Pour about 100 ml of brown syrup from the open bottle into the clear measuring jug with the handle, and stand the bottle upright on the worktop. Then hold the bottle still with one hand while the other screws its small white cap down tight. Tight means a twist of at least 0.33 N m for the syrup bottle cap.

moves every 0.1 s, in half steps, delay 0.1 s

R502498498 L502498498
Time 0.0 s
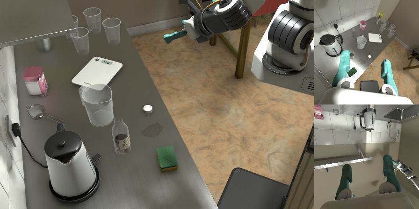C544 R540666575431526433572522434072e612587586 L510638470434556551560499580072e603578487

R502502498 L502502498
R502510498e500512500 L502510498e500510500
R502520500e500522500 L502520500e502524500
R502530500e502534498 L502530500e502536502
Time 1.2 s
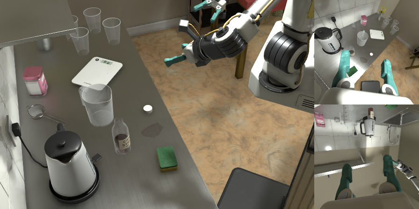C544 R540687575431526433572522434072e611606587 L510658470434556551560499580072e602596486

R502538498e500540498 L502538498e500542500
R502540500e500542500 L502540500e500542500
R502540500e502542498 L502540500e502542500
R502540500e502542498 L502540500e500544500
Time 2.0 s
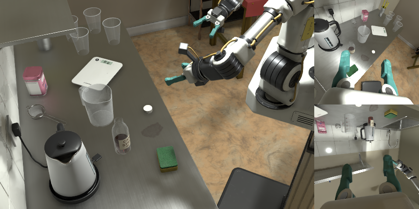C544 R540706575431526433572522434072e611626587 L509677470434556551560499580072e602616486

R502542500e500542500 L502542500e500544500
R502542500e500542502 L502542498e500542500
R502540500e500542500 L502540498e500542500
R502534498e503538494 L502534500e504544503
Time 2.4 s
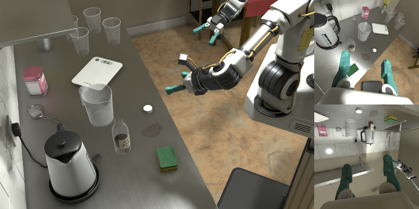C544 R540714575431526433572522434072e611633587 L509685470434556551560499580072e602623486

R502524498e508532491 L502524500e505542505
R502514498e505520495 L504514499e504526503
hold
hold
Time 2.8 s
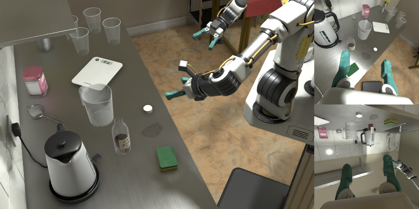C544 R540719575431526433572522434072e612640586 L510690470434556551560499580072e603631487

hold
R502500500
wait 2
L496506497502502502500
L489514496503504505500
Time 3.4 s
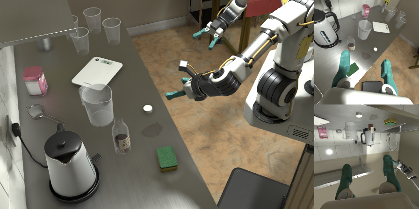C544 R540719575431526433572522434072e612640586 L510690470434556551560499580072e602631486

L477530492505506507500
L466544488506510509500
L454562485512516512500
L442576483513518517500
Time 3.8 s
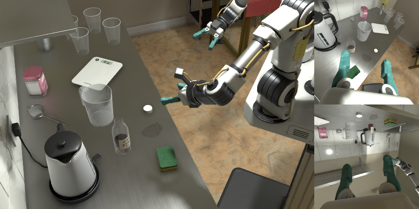C544 R540719575431526433572522434072e612640586 L505696469434551556564499577072e594630479

L437584480515518519500
L437586480517520517500
L436586482519520518500
L436588484519520518500e396600412
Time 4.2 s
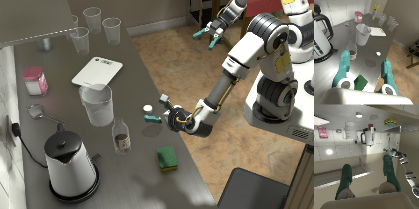C544 R540719575431526433572522434072e612640586 L491713465439537570575499566072e569637460

L435588486519520518500e409616420
L437588488519520516500
L438588493520520514500
L443586498520518514500
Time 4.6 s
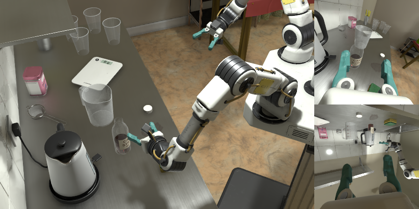C544 R540719575431527433572522434072e612640586 L477732463448519583585499553072e548661444

L453574503518516511500
L464560508515514509500
L478540510511508506500
L490524512508504503500
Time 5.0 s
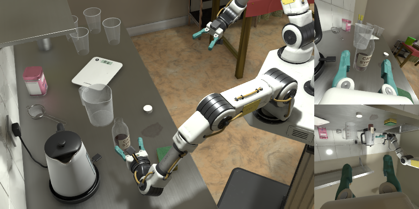C544 R540719575431527433572522434072e612640586 L466748463459504591591500541072e538689441

L496508509
R504498501
L502498500
hold
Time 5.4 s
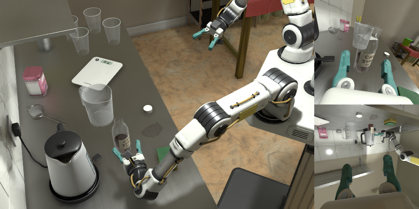C544 R540719575431526433572522434072e613640586 L465751465461500592592500539072e537696442

hold
hold
L504496501500500502500
L504494501
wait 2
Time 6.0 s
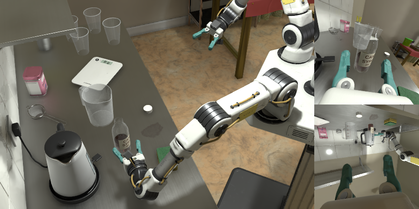C544 R540719575431526433572522434072e613640586 L465751464460500592592500540072e537696441

hold
L500502510
L496506520
L489516537
L483522550
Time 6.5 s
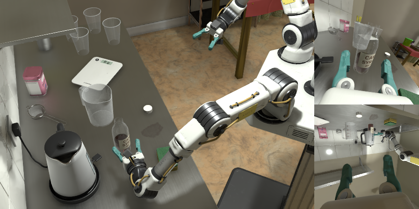C544 R540719575431526433572522434072e612640586 L463753468460500592592500540072e536697443

L482522556
L480516551
L484510544
L487504536
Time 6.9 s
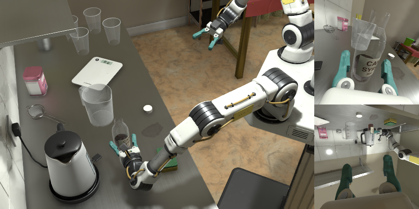C544 R540719575431526433572522434072e612640586 L459757478461500592592500539072e534701447

L491500527
L494498523
hold
L501498504
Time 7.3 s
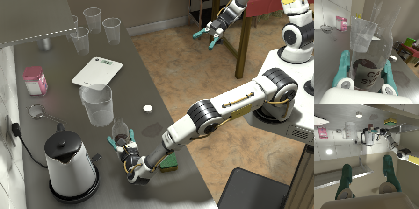C544 R540719575431526433572522434072e613640586 L457758484461500592592500539072e532702450

hold
hold
L504498501500500500479
hold
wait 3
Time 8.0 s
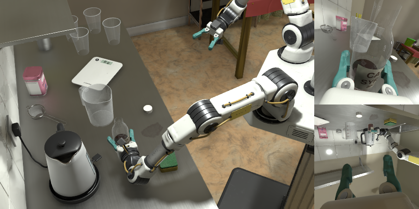C544 R540719575431526433572522434072e613640586 L457758484460500592592500540071e532702450

hold
hold
hold
L504492503500500498500
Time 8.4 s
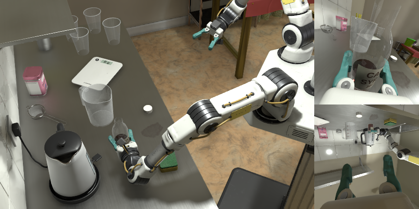C544 R540719575431526433572522434072e613640586 L457758484460500592592500540062e532702450

L506482503501502496500
L509466508504504491500
L516450515507504483500
L517442528511506476500e505444497
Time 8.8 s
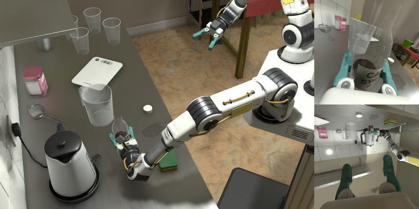C544 R540719574431526433572522434072e613640586 L458754485462500592592494538062e532698450

L519440538514510470500e503446507
L518446546514512468500e499456514
L516454554512512466500
L514462557512512466500
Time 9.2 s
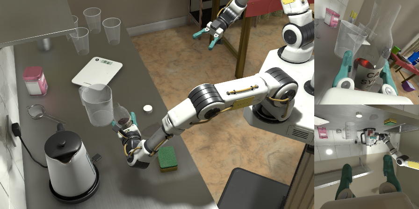C544 R540719575431526433572522434072e612639586 L461743493468500595590470531062e532686451

L511468559510512465500
L510474559511512463500
L508478556509512463500
L508478554509510465500
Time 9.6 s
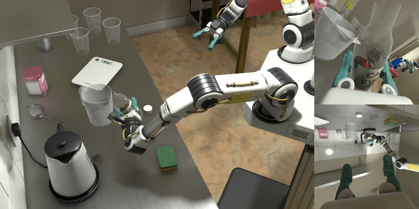C544 R540719575431526433572522434072e612639586 L463737507477500597579442519062e531680458

L507480550509510465500
L506482546509510463500
L506482546507510463500
L505484542505508464500
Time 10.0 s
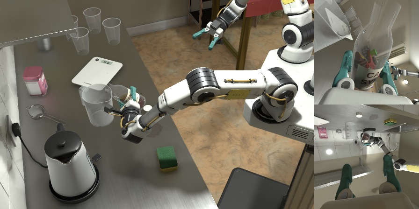C544 R540719575431526433572522434072e613639586 L464733517484500599562422510062e530679463

L503486537505508464500
L502488535505508462500
L500488533505508462500
L499490528504508466500
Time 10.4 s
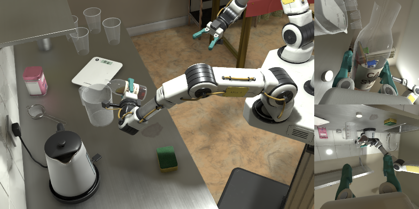C544 R540719575431526433572522434072e613639586 L464731524490500599542409505062e529679466

L500492522503506470500
L501494518502504476500
L500496510501502486500
L501498506501502492500
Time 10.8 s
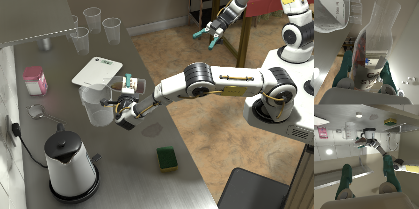C544 R540719575431526433572522434072e613639586 L463730528494500600522403502062e528681470

hold
L502496500500500500500
hold
hold
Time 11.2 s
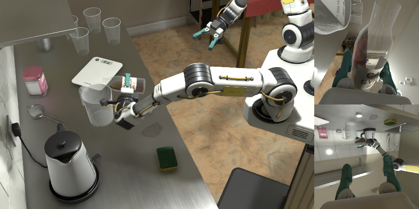C544 R540719575431526433572522434072e613639586 L463730529495500600521402501062e528682470

hold
hold
L504496501501500496500
L504494499501500492500
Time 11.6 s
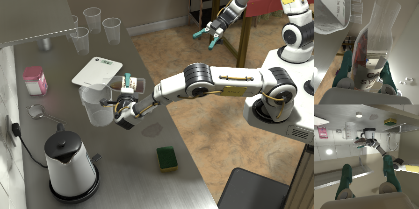C544 R540719575431526433572522434072e613639586 L463730529495500600521402501062e528681470

L504490499501500484500
L502488498500500478500
L500484500501500474500
L500480500503500472500
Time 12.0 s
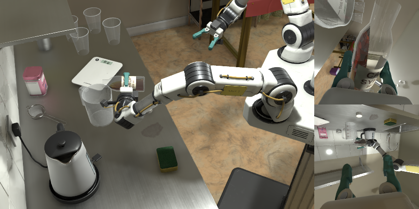C544 R540719575431526433572522434072e613639586 L463729528495500600508400501062e529680470

L500478500503500472500
L500480500502500476500
L500482500501500482500
L500488500500500490500
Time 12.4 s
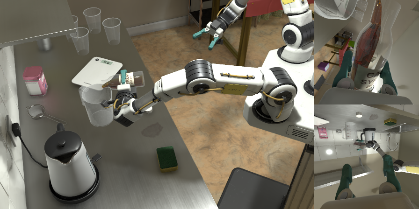C544 R540719575431526433572522434072e613639586 L463725528495500600489401499062e529678470

L500492500501500496500
hold
hold
L504498499
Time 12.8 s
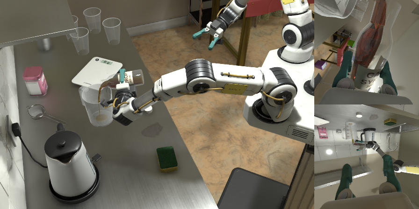C544 R540719575431526433572522434072e613639586 L462724528495500600485401499062e529678471

hold
hold
hold
hold
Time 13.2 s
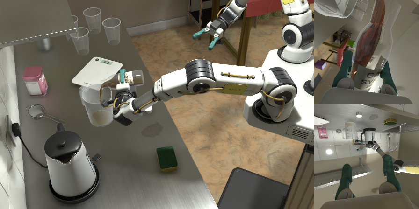C544 R540719575431526433572522434072e613639586 L462725528495500600485401499062e529678470

hold
hold
hold
hold
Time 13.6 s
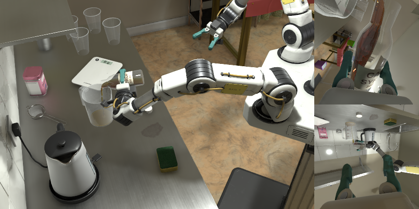C544 R540719575431526433572522434072e613639586 L462725528495500600485401499062e529678470

hold
hold
hold
hold
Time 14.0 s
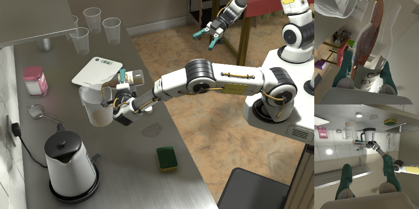C544 R540719575431526433572522434072e613639586 L462725528495500600485401499062e529678470

hold
hold
hold
hold
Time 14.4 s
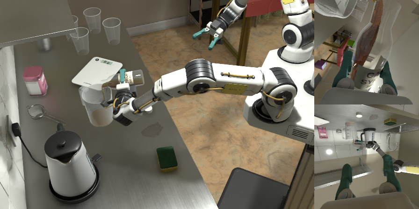C544 R540719575431526433572522434072e613639586 L462725528495500600485401499062e529678470

hold
hold
hold
hold
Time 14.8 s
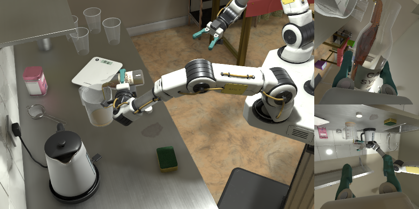C544 R540719575431526433572522434072e613639586 L462725528495500600485401499061e529678470

hold
hold
hold
hold
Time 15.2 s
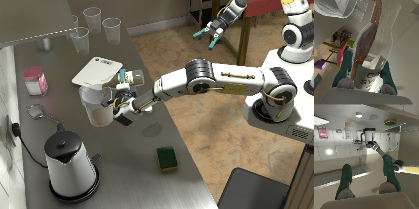C544 R540719575431526433572522434072e613639586 L462725528495500600485401499061e529678470

hold
hold
hold
hold
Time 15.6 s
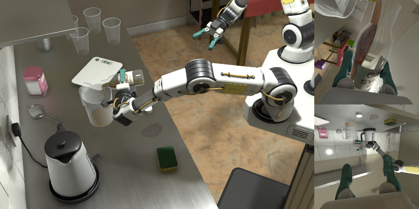C544 R540719575431526433572522434072e613639586 L462725528495500600485401499061e529678470

hold
hold
hold
hold
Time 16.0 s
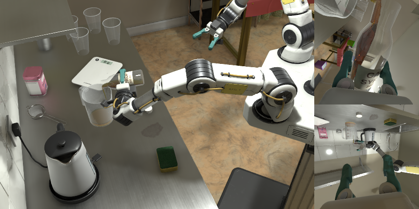C544 R540719575431526433572522434072e613639586 L462725528495500600485401499061e529678470

hold
hold
L504500501499500504500
L506504501498500510500
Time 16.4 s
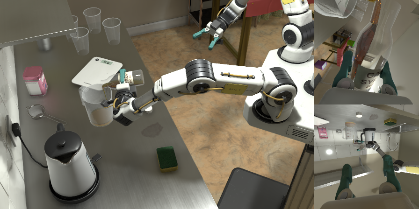C544 R540719575431526433572522434072e613639586 L462725528495500600486401499061e529678470

L508508501497500518500
L508510499497500528500e499506492
L508512499498500534500
L508514499497500536500
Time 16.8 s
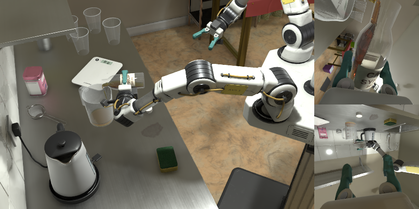C544 R540719575431526433572522434072e612639586 L463727528494500600501400501061e529678470

L506514501497500538500
L504512501497500538500
L504506501497500540500
L502502500497500538500
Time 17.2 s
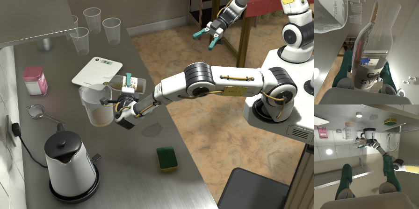C544 R540719575431526433572522434072e612639586 L464730528494501600529404502061e529680469

L500498500497500538500
L500494500499500538500
L498490500499500538500
L496488497497500538500
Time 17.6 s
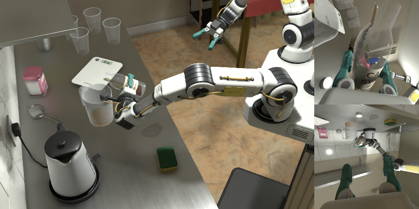C544 R540719575431526433572522434072e612639586 L463730528494500600555416503061e528681469

L497490493497500538500
L500494490497500538500
L506506479497500538500
L510516467497500538500
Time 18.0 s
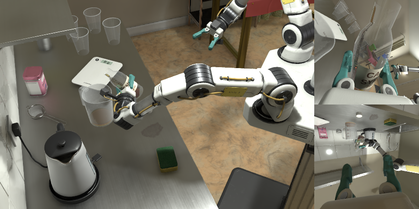C544 R540719575431526433572522434072e612639586 L462729526494501600578438505061e529681468

L519526455499500538500
L525530444499500538500
L531532432497500538500e507512461
L536532427497502538500
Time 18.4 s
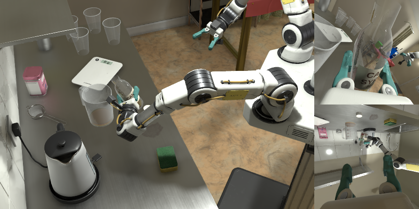C544 R540719575431526433572522434072e612639586 L466735516494500600591459506061e529683464

L536540425497502540500
L533550429497502538500
L523564443498500534500
L512572459499500528500
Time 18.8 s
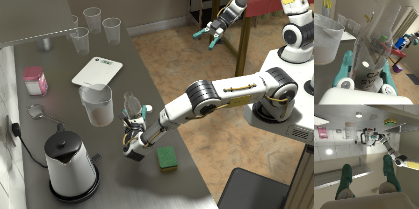C544 R540719575431526433572522434072e612639586 L472745501494500600599486506061e531687456

L504562480498500520500
L501544492498500512500
L502524500
L502512500500500502500
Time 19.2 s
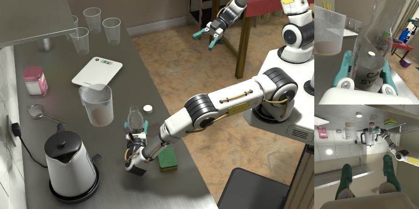C544 R540719575431526433572522434072e612639586 L472757496494500600600499506061e530701454

L502504500
hold
hold
hold
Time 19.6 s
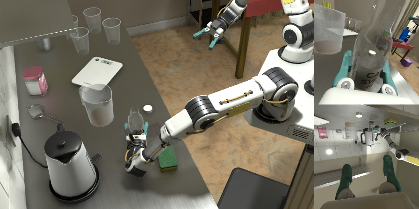C544 R540719575431526433572522434072e612639586 L472758496495500600600500505061e530702455

hold
hold
hold
hold
